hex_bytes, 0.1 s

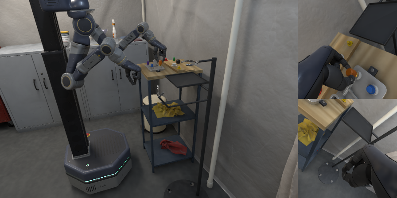R -93 358 912, 0 100 0, 95 0 30, 0, tips 14 38 123, 19 49 125, 6 44 68, -10 41 61, -21 40 55. L 65 317 1197, 0 100 0, -99 0 17, 8, tips 15 -30 124, 16 -61 125, 7 -45 63, -10 -43 56, -22 -41 51. Base. Camera 1231, -2 45 89, 100 4 0

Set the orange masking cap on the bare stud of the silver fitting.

800800800800800800FFF80080080080080080080080080080080080080080080080480181A800800800FFF800800800800800800800800800800800800800800800800800800
